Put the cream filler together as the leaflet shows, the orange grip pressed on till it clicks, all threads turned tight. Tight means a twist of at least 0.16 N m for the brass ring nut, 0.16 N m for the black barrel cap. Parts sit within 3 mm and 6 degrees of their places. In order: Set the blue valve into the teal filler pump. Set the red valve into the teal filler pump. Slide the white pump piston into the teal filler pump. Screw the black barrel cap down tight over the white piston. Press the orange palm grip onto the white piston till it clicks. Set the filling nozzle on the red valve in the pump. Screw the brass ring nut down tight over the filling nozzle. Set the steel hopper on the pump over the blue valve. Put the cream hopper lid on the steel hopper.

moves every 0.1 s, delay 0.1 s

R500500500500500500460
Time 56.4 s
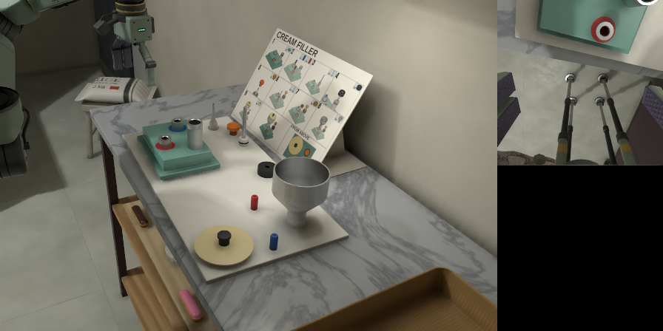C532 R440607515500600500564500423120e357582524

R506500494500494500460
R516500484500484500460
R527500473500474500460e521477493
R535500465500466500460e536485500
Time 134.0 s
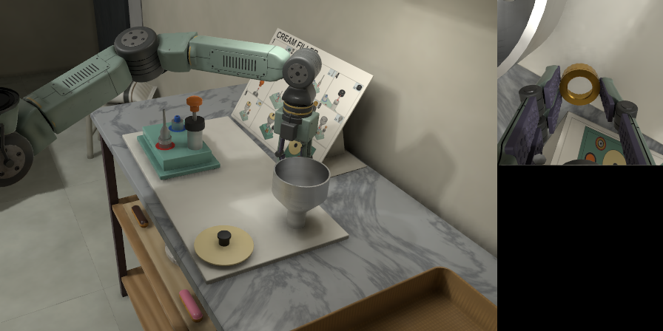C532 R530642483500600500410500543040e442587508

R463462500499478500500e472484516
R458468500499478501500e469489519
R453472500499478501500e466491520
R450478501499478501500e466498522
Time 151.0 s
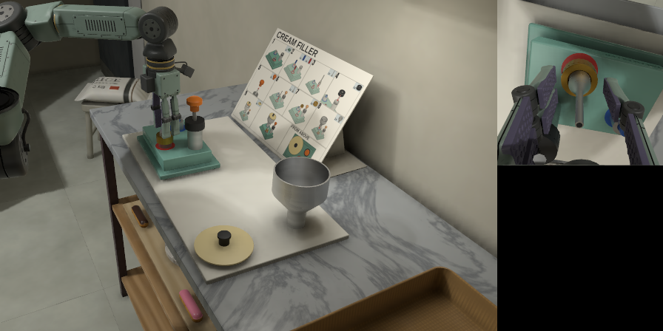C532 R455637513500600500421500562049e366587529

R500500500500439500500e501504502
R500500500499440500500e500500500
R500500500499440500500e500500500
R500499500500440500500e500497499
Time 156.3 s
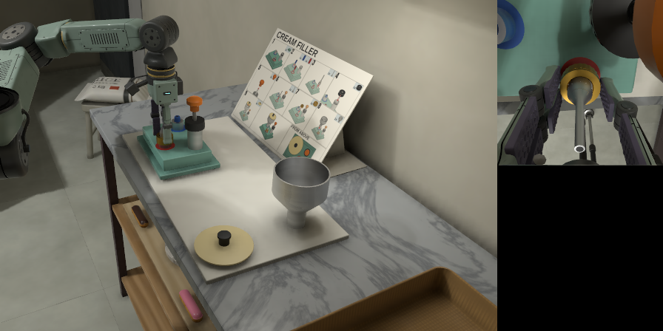C532 R455642513500600500522500402040e370602535

R500499500500525499500
hold
hold
hold
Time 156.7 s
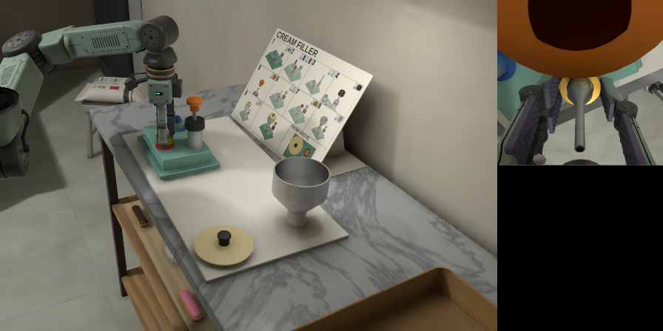C532 R455642513500600500500500400040e370605535

R500499500500500500510
R500498500500500500509
hold
R500500500500496500500
R500501500500476500500e496489497
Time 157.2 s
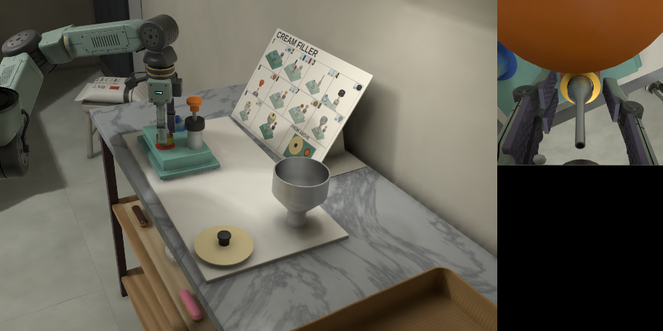C532 R455642513500600500500500400049e370604535

R500501500500454500500
R500501500500443500500
R500500500500442500500e494475492
R500500500500441500500
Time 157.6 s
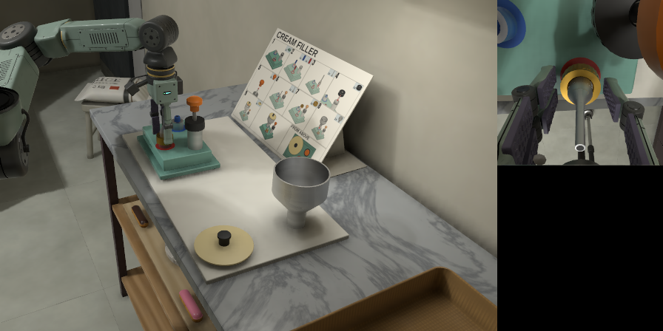C532 R455642513500600500560500420049e368595533

R500499500500440500500
R500500500499441500500e497487494
R500500500499442500500e498493496
R500500501500442500500e499503501
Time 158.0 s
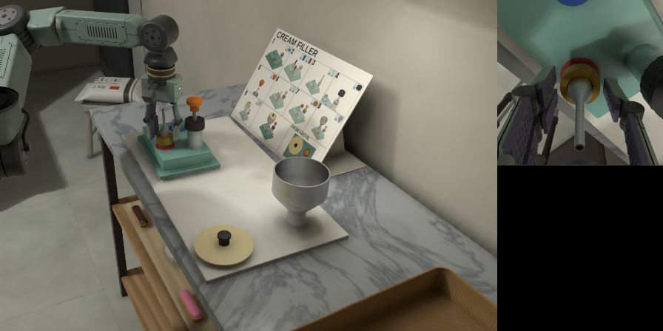C532 R455642513500600499600500494049e366588530

R500500501500445500500
R500500500500465500500
R500500500
R500500500500498500500
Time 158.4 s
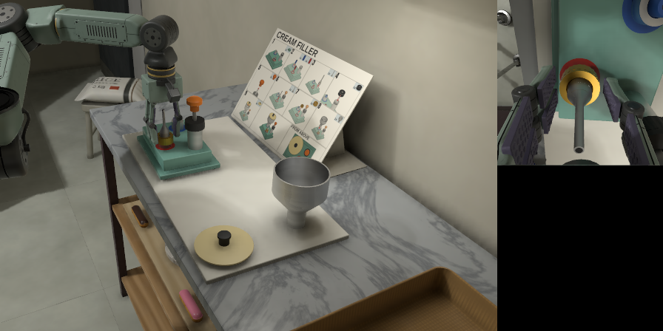C532 R455642513500600500584500554049e366587529

hold
R500500500500500500484
hold
hold
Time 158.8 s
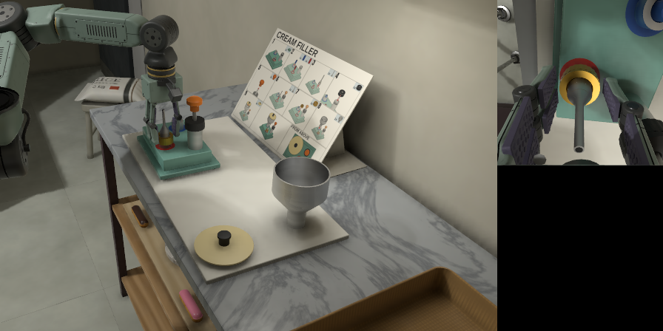C532 R455642513500600500584500555043e366587529

hold
hold
hold
R500500500500503500500
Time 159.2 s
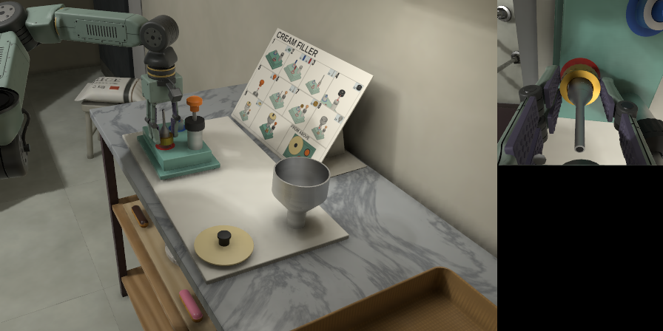C532 R455642513500600500584501554040e366587529

R500500500500520500500
R500500500500539499500
R500500500500548499500
R500500500500550500500
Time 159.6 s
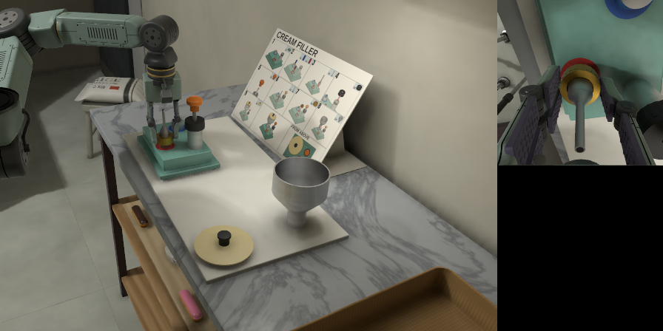C532 R455642513500600499599500511040e367593532

R500500500501550500500
R500500500500550499500e501504501
R500500500500551500500
R500500500500549500500e499500500
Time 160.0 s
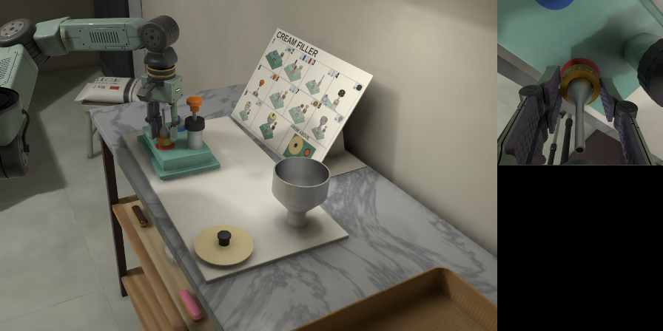C532 R455642513500600500581500442040e369598533

R500500500500544500500e498497499
R499500500500538500500
R499500500500530500500
R499500500500524500500
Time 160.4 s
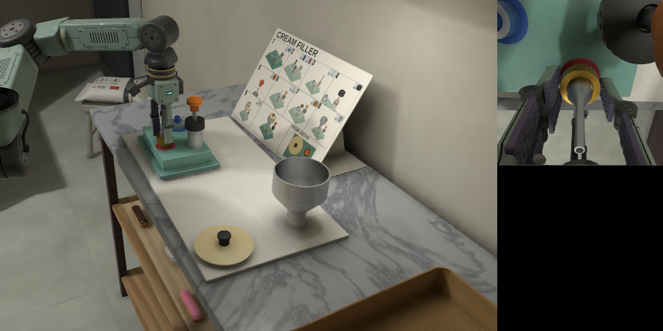C532 R455642513500600500539500408040e369599534

R500500500500513500500
R500500500500505500490
hold
hold
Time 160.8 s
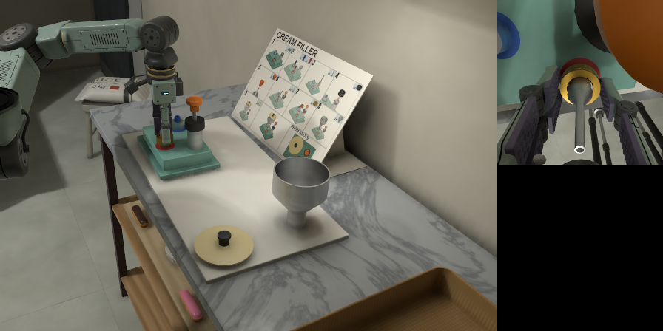C532 R455642513500600500530500404040e369600534

hold
hold
R500500500500502500540
R500499500500502500540
R500499500500502500540
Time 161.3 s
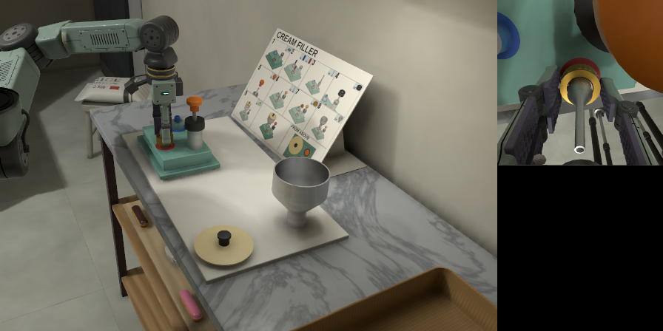C532 R455642513500600500529500404047e369600534

R500497500500501500540
R500486500500501500540
R500472500500500500540
R500458500500500500540e503477494
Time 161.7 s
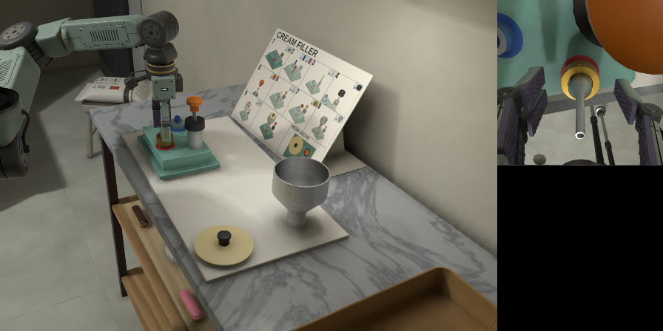C532 R455636513500600500528500404081e370598534

R501451499500500500540e506472492
R509449493
R519456486
R531469477
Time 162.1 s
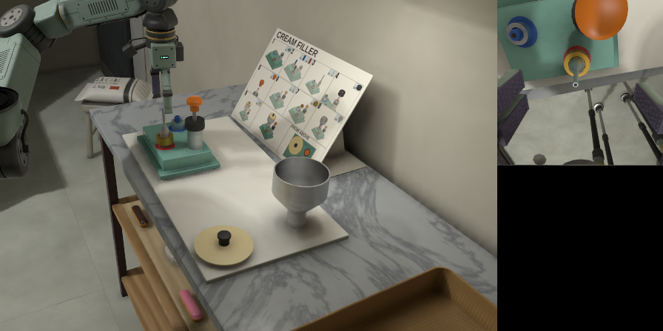C532 R459616510500600500528500404116e376586530

R539483471
R544491467e547481489
R545495467e547484486
R545498467e547488485
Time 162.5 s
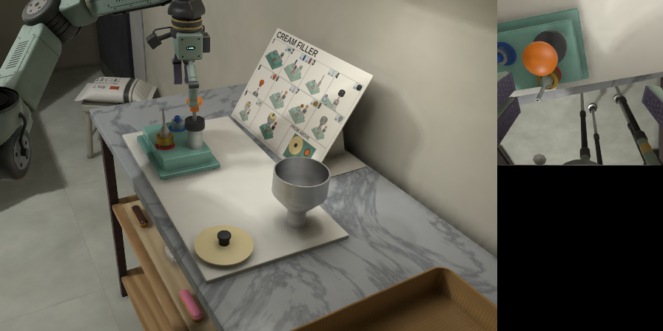C532 R476610497500600500528500404120e396578526

R546500467e548491483
R545500467e550501484
R545500466e554509483
R544502467
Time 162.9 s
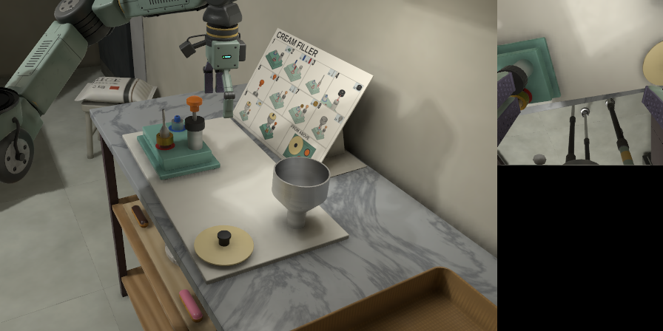C532 R495610483499600500528500404120e417578519

R545503467
R545503467
R545505467
R544508468
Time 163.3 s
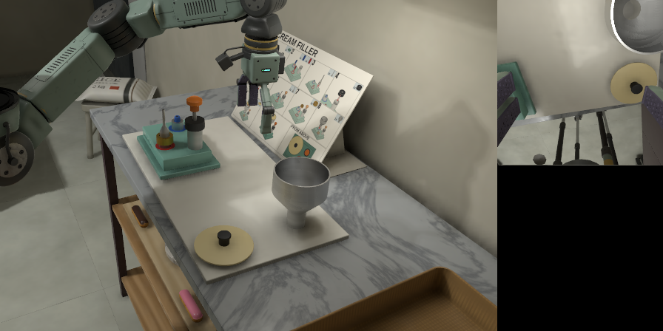C532 R514611470499600500528500404120e437579506

R543513468
R541521470
R537529473
R524531483
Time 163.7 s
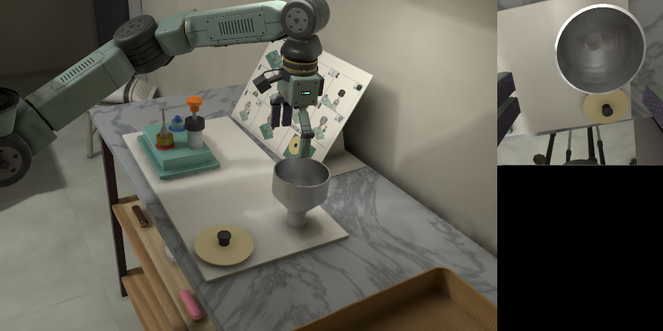C532 R531619457499600500528500404120e452584492

R511528493
R503517500
R501506501
hold
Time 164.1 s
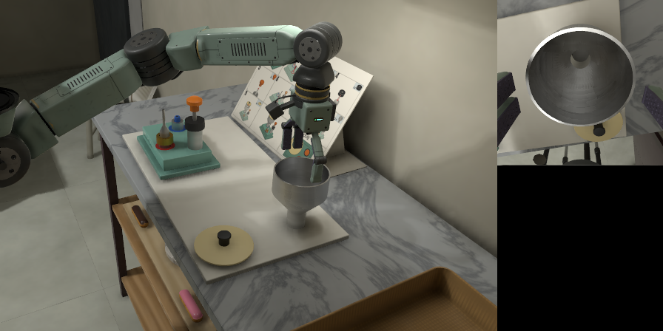C532 R534627455500600500528500404120e454587492

hold
R500504500
R501509499
R501511499
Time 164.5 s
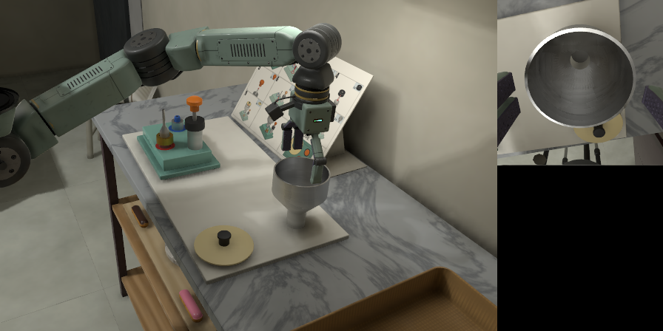C532 R534628455500600500528500404120e454588493

R500510500
R500510500
R500511500
R500510500
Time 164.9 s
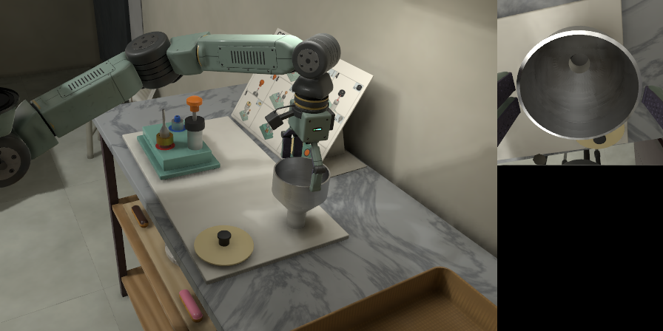C532 R534633455500600500528500404120e455590494

R500508501
hold
R500502500
hold
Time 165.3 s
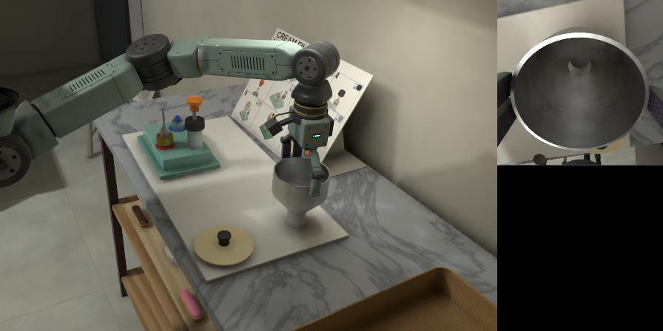C532 R534635455500600500528500404120e455591495

hold
R500500500500500500489
hold
hold
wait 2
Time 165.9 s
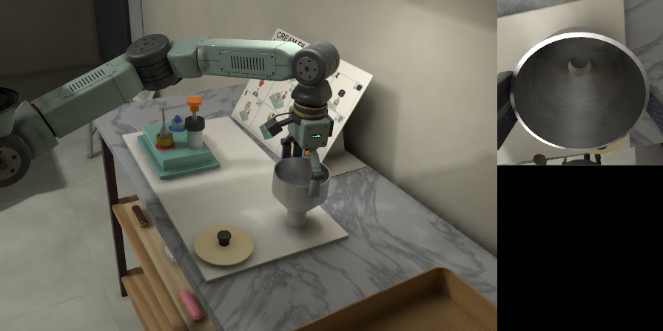C532 R534635455500600500528500404115e455591495

R500500500500500500493
R500498500500500500504
R500488501
R500474503500499500500
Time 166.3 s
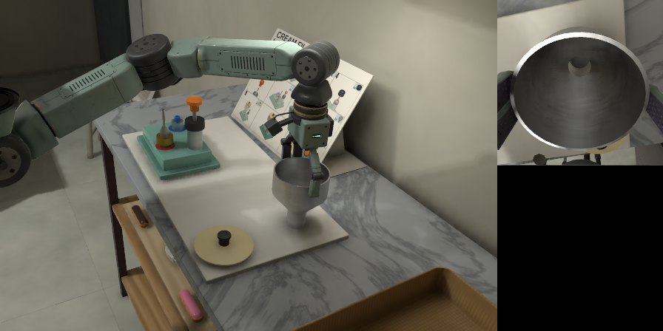C532 R534634455500600500528500404115e455590494

R498461508500498500500
R496455515500497500500
R493457525500497500500
R491463533501498500500
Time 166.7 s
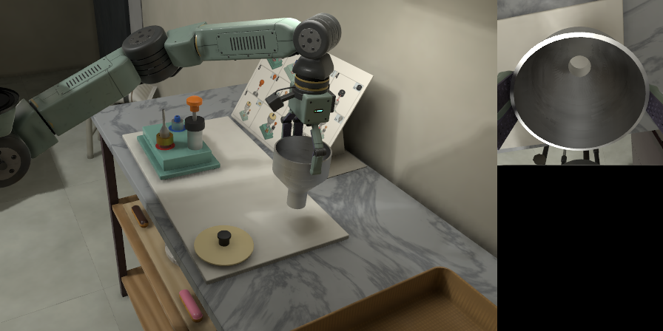C532 R533618460500600499531499405115e452583492

R489469539501498500500
R487475541500497500500
R483480544500497500500
R480483545500497500500e478490520
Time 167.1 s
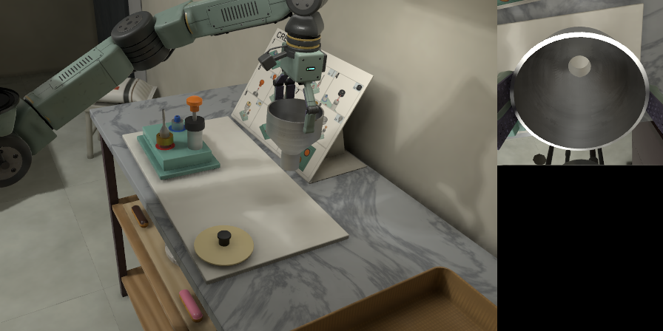C532 R528606476500600500534500406115e445579498

R479486544e476491520
R477489544500498500500
R473492543500497501500
R471492541500497501500
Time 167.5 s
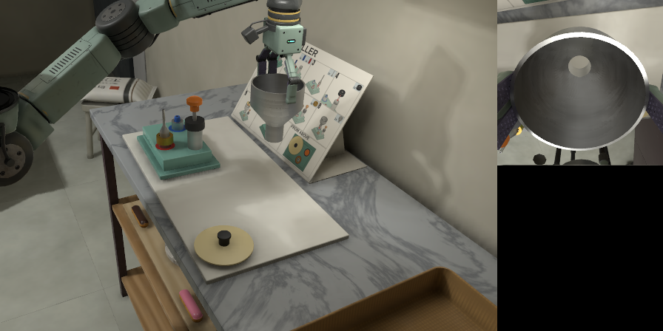C532 R518601495501600500537499407115e434576507

R469493539500498500500
R467495538501497500500
R464497537
R462497535500498501500
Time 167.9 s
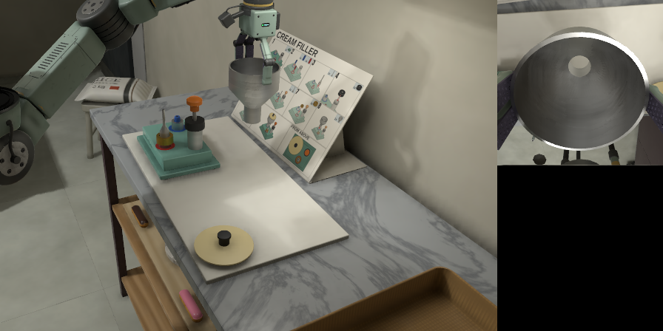C532 R505599511501600500541500409115e420575516

R462498532499497501500
R460499530500497500500
R458500527500498500500e458499513
R456500526500498501500
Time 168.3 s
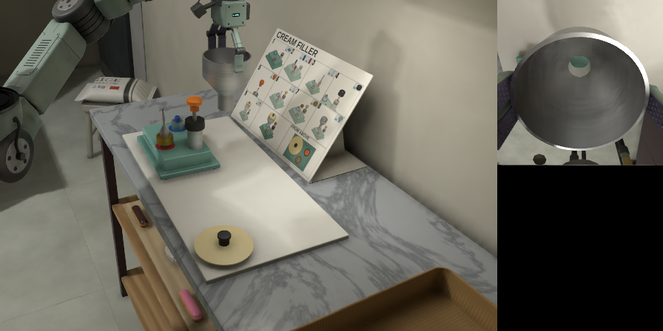C532 R488599524501600500544500410115e403576523

R455502524500497501500
R455506522500497501500
R456514519500497500500
R461519515499498500500
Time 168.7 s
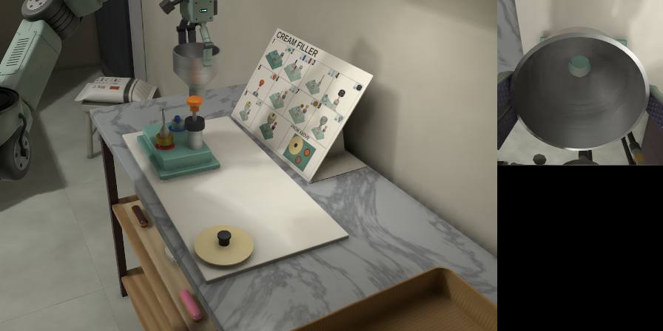C532 R469601534500600501548500412115e384579527

R474523510499498501500
R487522505
R497514501
hold
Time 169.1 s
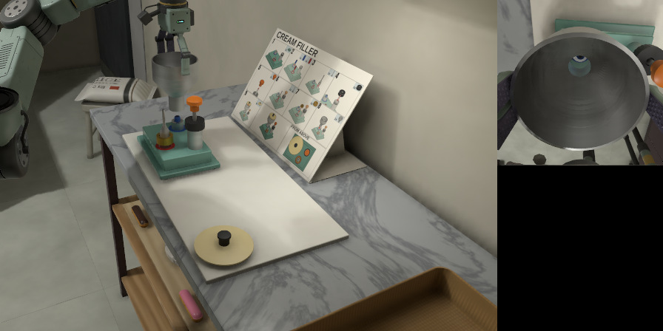C532 R459610537500600500549500413115e376584529

hold
R500499500
R500500500
R501506499
R501511499500500499500
